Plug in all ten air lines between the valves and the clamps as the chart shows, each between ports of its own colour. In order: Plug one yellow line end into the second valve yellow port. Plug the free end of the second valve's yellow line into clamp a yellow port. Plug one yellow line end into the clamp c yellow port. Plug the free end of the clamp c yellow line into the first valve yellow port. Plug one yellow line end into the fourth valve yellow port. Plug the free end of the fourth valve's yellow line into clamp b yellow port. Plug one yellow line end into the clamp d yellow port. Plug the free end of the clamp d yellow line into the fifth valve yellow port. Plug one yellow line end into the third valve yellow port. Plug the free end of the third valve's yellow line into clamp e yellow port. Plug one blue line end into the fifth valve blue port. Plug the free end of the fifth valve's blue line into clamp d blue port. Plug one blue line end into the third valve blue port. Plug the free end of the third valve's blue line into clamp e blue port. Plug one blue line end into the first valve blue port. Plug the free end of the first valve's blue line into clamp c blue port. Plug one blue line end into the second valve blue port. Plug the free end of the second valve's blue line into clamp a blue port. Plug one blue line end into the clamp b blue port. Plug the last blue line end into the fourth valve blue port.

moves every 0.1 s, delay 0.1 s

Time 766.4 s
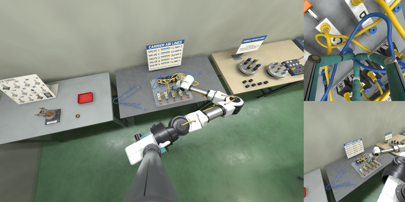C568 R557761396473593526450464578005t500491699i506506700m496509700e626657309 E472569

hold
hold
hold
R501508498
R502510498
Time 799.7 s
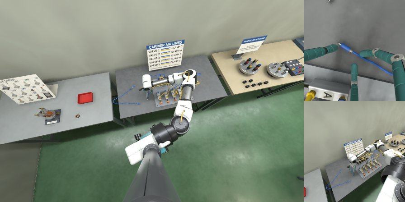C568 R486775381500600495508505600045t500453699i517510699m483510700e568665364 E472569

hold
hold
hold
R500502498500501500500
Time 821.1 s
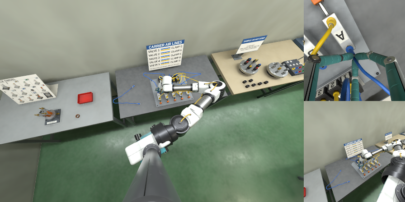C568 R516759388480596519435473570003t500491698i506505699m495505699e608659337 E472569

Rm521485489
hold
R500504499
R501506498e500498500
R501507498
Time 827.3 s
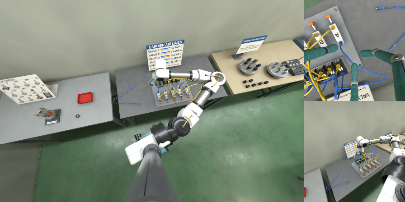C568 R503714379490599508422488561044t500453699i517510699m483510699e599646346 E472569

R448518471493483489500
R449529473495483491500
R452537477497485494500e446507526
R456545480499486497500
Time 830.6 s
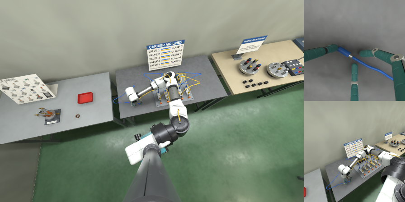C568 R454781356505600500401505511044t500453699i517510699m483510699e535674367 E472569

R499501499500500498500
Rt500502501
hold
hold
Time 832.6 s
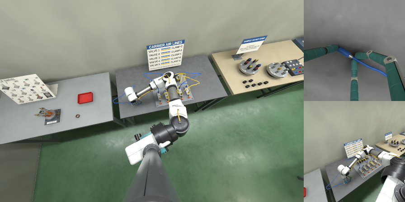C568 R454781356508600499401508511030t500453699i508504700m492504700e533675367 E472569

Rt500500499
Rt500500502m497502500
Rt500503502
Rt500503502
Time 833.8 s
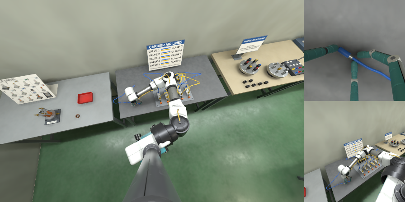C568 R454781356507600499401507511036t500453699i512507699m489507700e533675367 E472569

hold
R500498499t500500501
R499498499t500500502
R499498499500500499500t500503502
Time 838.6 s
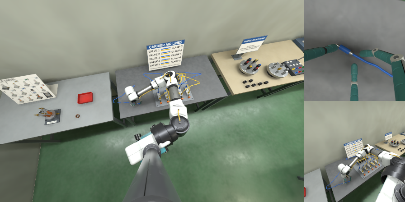C568 R453777356505600500401505511046t500452699i517510700m483510700e535673368 E472569

hold
R500499499500501500500
R501502499
R501506499500503500500
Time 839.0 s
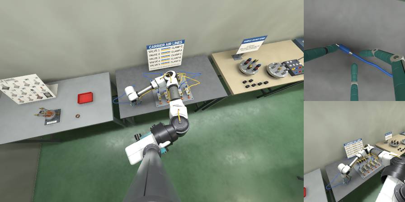C568 R453777356504600500401504511045t500453700i517510700m483510700e536673368 E472569

R502508499500503500500
R502508499500503499500
R502507499
R501505499500501500500
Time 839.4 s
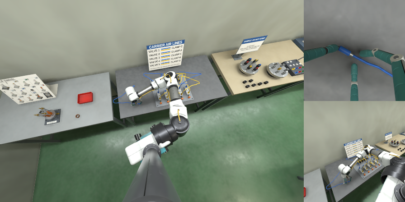C568 R454780356505600499401505514045t500453700i517510700m483510699e536675367 E472569

R501503499
Rt500500499
hold
hold
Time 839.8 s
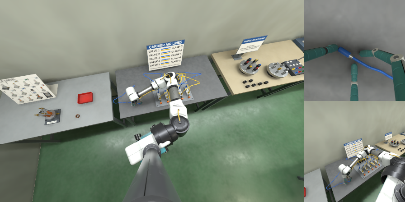C568 R455781356505600499401505514045t500453699i517510700m483510699e536675367 E472569

hold
Rt500501501
hold
Rt500498501i495497501m506497501
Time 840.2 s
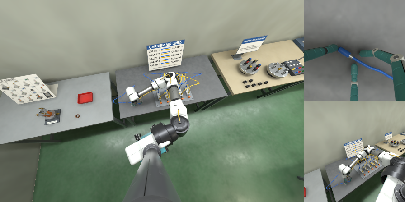C568 R455781356505600499401505514045t500453700i517510700m483510699e536675367 E472569

Rt500501500m505497501
Rt500501500i494497500m506497500
Rt500502500i493496499m507496499
Rt500502500i494496499m507496499
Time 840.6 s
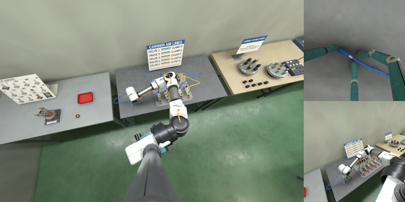C568 R455781356505600499401505514034t500453700i510506700m490506700e536675367 E472569

hold
Rt500501499i498499500
hold
hold
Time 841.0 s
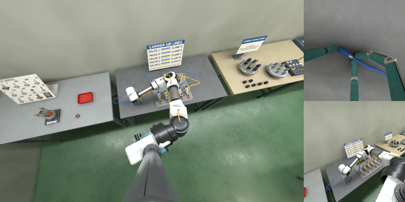C568 R455781356505600499401505514029t500454699i507504700m493504700e536675367 E472569

hold
R499499499500500497500t500500501
R498498499499500494500t500500502
R497498499499500490500t500499502e473494500
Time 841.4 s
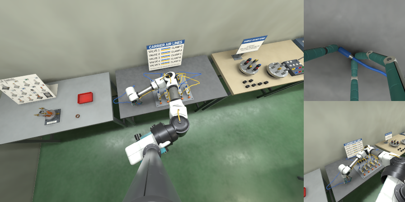C568 R455781356507600499401508514029t500453700i507504700m493504700e534675367 E472569

R496497499498500486500
R496497499498500482500t500500499
R496498499497500479500
R495499499497500477500
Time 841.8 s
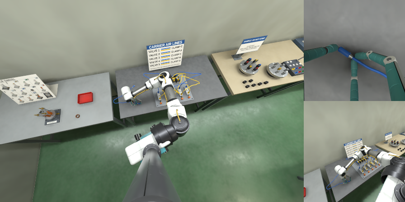C568 R455780356523597496404523514029t500453700i507504700m493504700e524674367 E472569

R495500499497500477500
R494500499497500477500
R494501499497500477500
R494501500497499476500
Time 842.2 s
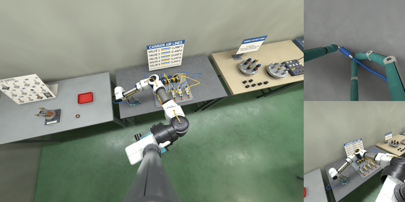C568 R455780356548587492414549513029t500453700i507504700m493504700e505676361 E472569

R494502499497499477500
R494502499497499479500
R495501499498500482500
R497501499499500486500
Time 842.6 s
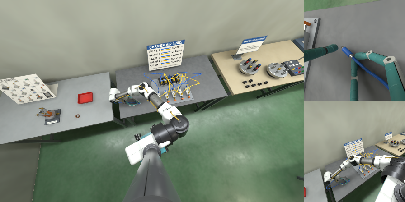C568 R455780357570571489430571509029t500453700i507504700m493504700e486683349 E472569

R498500498500500489500
hold
hold
hold
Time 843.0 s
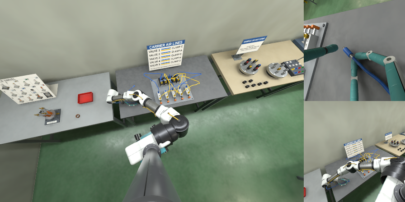C568 R455780357578562488439579509029t500453700i507504700m493504700e474690336 E472569

hold
hold
hold
hold
R502498499
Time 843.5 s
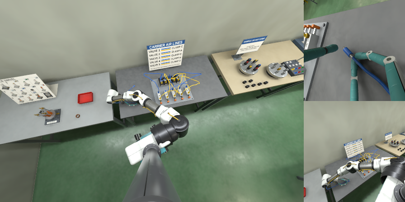C568 R455780357578562489439579509029t500453700i507504700m493504700e474690335 E472569

hold
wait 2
R500499498
hold
Rt500511500
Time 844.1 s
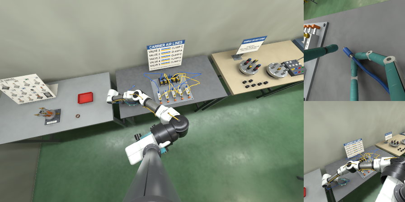C568 R455780357578562489439579509029t500453700i507504700m493504700e474690336 E472569

Rt500506502
Rt500506502
Rt500506501
Rt500509500
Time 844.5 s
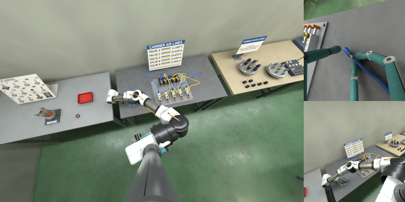C568 R455780357578562489439579509023t500461702i507504700m493504700e474690336 E472569

Rt500509500
Rt500509500
Rt500509500
Rt500509500
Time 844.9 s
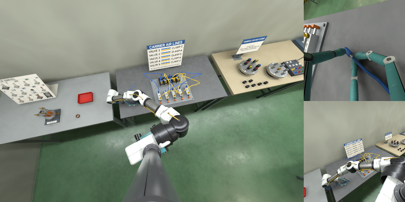C568 R455780357578562489439579509015t500474701i507504700m493504700e474690336 E472569

Rt500509499
Rt500510499
Rt500510498
Rt500510497i499499499m502498499
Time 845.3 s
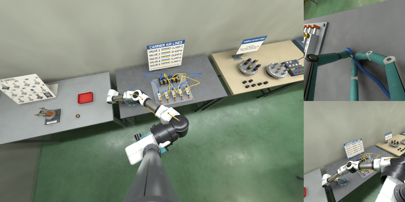C568 R455780357578562489439579509006t500487700i507504700m493504700e474690336 E472569

Rt500511497i498498499m503497499
Ri497496498
Rt500506498i492494497m508494497
Rt500512495i483489492m517489492
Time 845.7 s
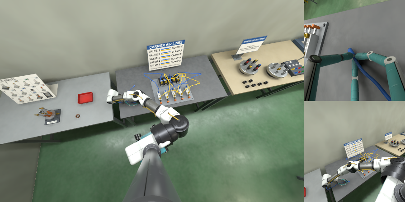C568 R455780357578562489439579509004t500491700i506505700m494505700e474690336 E472569

R501494498t500518492i476485488m524485488
R501486498
R501478499
R500474499e505479515
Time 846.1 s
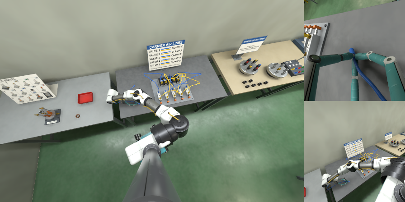C568 R456777357578562489439579509002t500490699i506504699m496504699e476687339 E472569

R500477499e502480512
R500485499e499487506
Re498496501
hold
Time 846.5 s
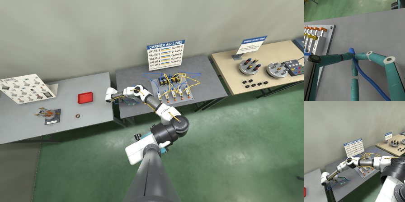C568 R455771357578562489439579509002t500490699i505504699m496504699e477681343 E472569

hold
hold
R502488498500499503500e508484513
R505476498501499506500e517465526
R511459498502499510500e534449541
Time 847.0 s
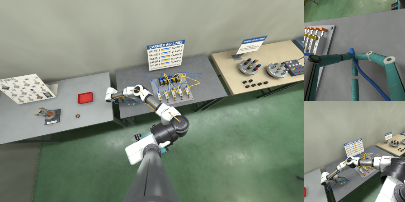C568 R456770357578562489439578509002t500490699i505504699m496504699e478680344 E472569

R515448497502499513500e547445544
R519438497502499515500
R522434497503498517500
R531436498503498519500
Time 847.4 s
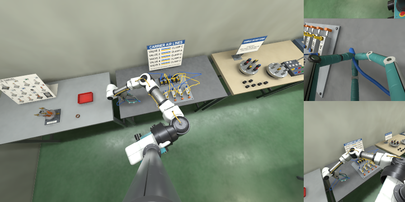C568 R460753357567574493426567509002t500490699i505504699m496504699e499656362 E472569

R540442499503498521500
R552453501503498521500e600458519
R561465503503498521500
R567477504503498520500
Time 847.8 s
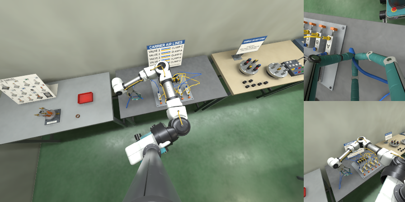C568 R473735358546589499412546509002t500490699i505504699m496504699e532641369 E472569

R568485505502498520500
R569491508502499519500
R568495512502499519500
R566498517503499519500e617518448
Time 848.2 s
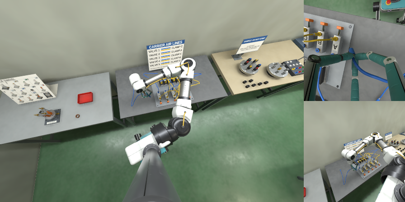C568 R492731360526597502404525508002t500490699i505504699m496504699e562640366 E472569

R564500522503498519500t500515494i480487490m518487490e609521436
R562502528503498518500t500513496i484489493m515489493e596523429
R559503534503498518500e581523425
R552505542503499519500
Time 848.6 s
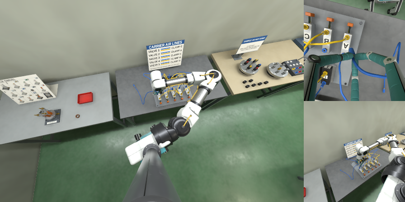C568 R514732370500600505400499506003t500490699i505504699m495504700e605649340 E472569

R544507546503499519500t500513495
R531516542503499515500
R520525533503499511500
R511531520t500514495i482489492m517489492
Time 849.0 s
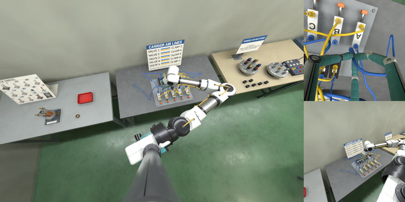C568 R527735385479597508402478505003t500490699i505504700m495504700e616653326 E472569

R507533510501500503500t500513495i484490492m516489492
R508527505t500515494i481488491m518488491
R512520506t500513495i483490492m515489492
R516513508t500514495i482489492m516489492
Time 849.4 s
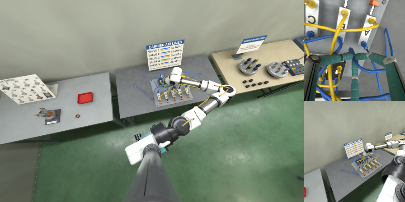C568 R530745389475596508403475504002t500490699i505504699m495504700e616654326 E472569

R517510508
R511506505t500516494i480488490m519488490
Rt500514495i482489492m517489492
R501499500t500513495i484490492m515489492
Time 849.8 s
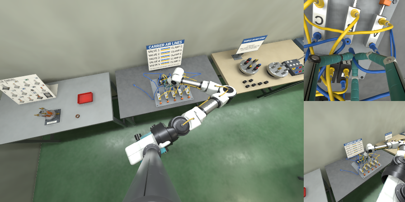C568 R535750392475596509403475504002t500490699i505504699m496504700e617654325 E472569

hold
hold
R501505497501500502500t500514495i482489492m516489492
R503511496501500504500t500513495i483490492
